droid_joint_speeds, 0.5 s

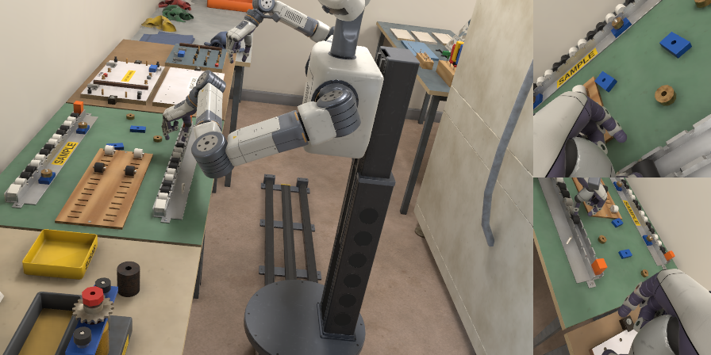R joints 102 107 -80 117 114 -78 -27, 355 -440 225, 0 0 -100, 77 64 0, 25, tips 15 19 124, 15 75 125, 6 43 74, -10 40 66, -21 39 59. L joints 63 5 -73 98 26 -100 76, 524 -86 50, 0 0 -100, -100 -1 0, 24, tips 15 -19 125, 15 -71 126, 6 -45 65, -10 -42 58, -22 -41 52. Torso joints 672. Base. Camera 301 1512 813, -5 -88 -48, -99 -1 12

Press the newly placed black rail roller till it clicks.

[0.00, -0.01, -0.01, -0.01, 0.00, 0.01, 0.00, 0.74, 0.000, 0.000, 0.000, 0.000, 0.000, 0.000, 0.000, 0.000, 0.000, 0.000, 0.000, 0.000, 0.000, 0.000, 0.000, -0.03, 0.01, -0.06, -0.06, -0.02, 0.10, 0.02, 0.79, 0.000, -0.008, 0.000, -0.001, 0.002, 0.000, 0.000, 0.003, 0.008, 0.000, 0.002, 0.006, -0.001, 0.002, 0.006, 0.001, 0.000, 0.000, 0.000]
